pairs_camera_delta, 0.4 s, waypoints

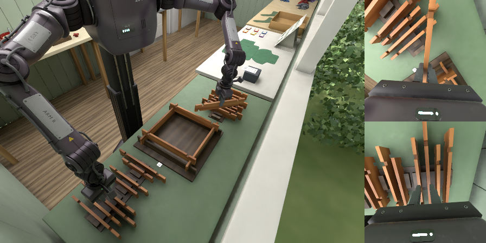R -305 295 737, -5 68 73, -53 60 -59, 22. L 222 -106 1066, -5 68 73, 26 72 -65, 9. Base. Camera 850, 5 -68 -73

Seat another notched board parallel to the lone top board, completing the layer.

R: position x=-9 y=+17 z=+4 rotation rx=-0.1 ry=+0.0 rz=+0.0 | L: position x=-71 y=+86 z=-93 rotation rx=+0.7 ry=-12.2 rz=-13.3 grip=-9 | base forward=+0 left=+0 turn_left=+0.0
